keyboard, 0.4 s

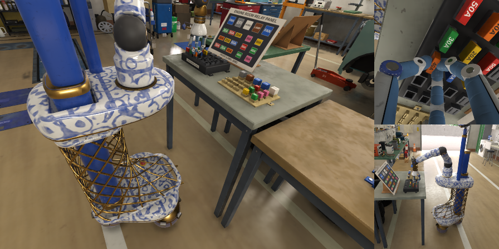R 74 329 1056, -1 100 0, 85 1 53, 2, tips 0 -15 145, 5 4 145, -4 4 146. Base. Camera 1254, 4 63 77, 100 -7 0

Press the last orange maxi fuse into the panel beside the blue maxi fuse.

> d2 r2 w1 z9 thumb 0 -11 9 index 12 7 16 middle -11 7 16
